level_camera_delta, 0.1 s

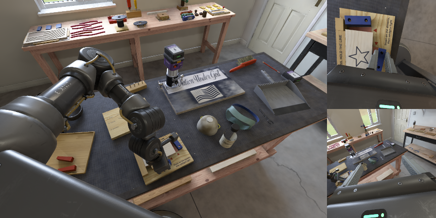R 508 168 -94, 14 29 95, 99 -7 -13, 110. L 12 617 236, 33 94 11, 32 0 -95, 19. Base. Head 20 50. Camera 669, 0 77 64, 100 0 0

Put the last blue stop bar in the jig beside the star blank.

R500500500 L500509500500500500481 B500500500
